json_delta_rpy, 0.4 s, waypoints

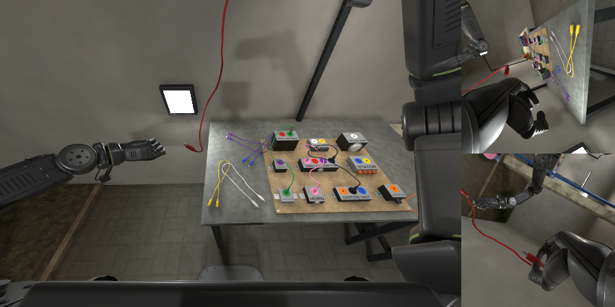R 484 -12 623, 76 58 -29, -61 79 0, 0, tips 16 29 90, 16 47 91, 5 37 53, -9 36 47, -18 35 42. L 490 264 220, 86 -13 -49, 15 99 0, 7, tips 14 -26 91, 15 -53 92, 5 -37 62, -8 -34 56, -18 -33 50. Base. Head 0 50. Camera 127 9 622, 64 0 -77, 0 -100 1

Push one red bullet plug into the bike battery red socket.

{"right": {"position": {"x": 1.6, "y": -5.7, "z": -0.4}, "rotation": {"roll": 0.2, "pitch": 0.0, "yaw": 0.0}, "thumb": {"thumb_x": 1.2, "thumb_y": 15.2, "thumb_z": -8.2}, "index": {"index_x": 2.3, "index_y": -14.9, "index_z": -10.0}, "middle": {"middle_x": 0.0, "middle_y": 0.0, "middle_z": -0.1}, "ring": {"ring_x": -0.3, "ring_y": -0.7, "ring_z": 0.6}, "little": {"little_x": 0.6, "little_y": -0.9, "little_z": 0.9}}, "left": {"position": {"x": 1.8, "y": -5.4, "z": 0.6}, "rotation": {"roll": 0.2, "pitch": 0.1, "yaw": 0.0}, "grip": 0.09, "thumb": {"thumb_x": 0.0, "thumb_y": 0.5, "thumb_z": 0.0}, "index": {"index_x": -0.4, "index_y": -0.2, "index_z": 0.4}, "middle": {"middle_x": 0.0, "middle_y": 0.0, "middle_z": 0.1}, "ring": {"ring_x": 0.0, "ring_y": 0.0, "ring_z": 0.1}, "little": {"little_x": 0.2, "little_y": 0.0, "little_z": -0.3}}, "base": {"forward": 0.8, "left": -1.8, "turn_left": 0.0}, "head": {"pan": -0.2, "tilt": 0.0}}
